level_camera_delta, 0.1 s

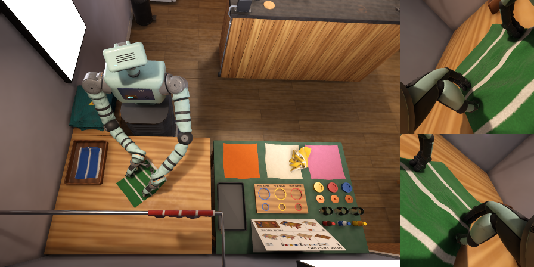R -383 1482 293, 0 100 0, -73 0 -69, 33, tips 13 19 104, 18 63 105, 3 65 104. L -271 1482 176, 0 100 0, 73 0 68, 35, tips 13 -17 104, 18 -64 105, 3 -66 105. Base. Camera 1495, 4 93 37, 100 -4 0

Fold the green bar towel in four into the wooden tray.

R500501500500500500481t501513498i500491499m500494500 L501504500501500500478t501485497i500511498m500507499 B500500500
